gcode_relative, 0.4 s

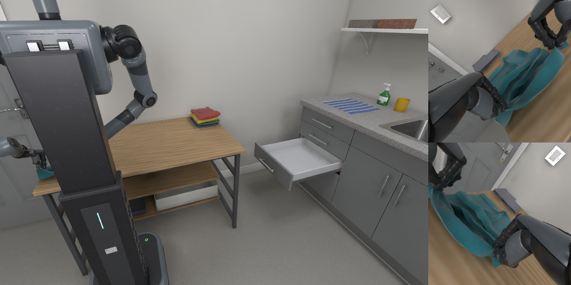R 280 96 864, 6 0 -100, 96 27 6, 0, tips 16 33 123, 23 47 124, 6 49 125, -13 48 121. L 268 302 863, 5 -3 -100, -97 23 -5, 0, tips 13 -41 123, 23 -43 122, 6 -53 125, -13 -48 121. Base. Camera -920 -238 1515, 83 -28 -48, -33 -94 -1

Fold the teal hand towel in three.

T1 G91 G1 X19.3 Y-15.5 Z46.1
T2 G91 G1 X19.6 Y-5.9 Z46.0
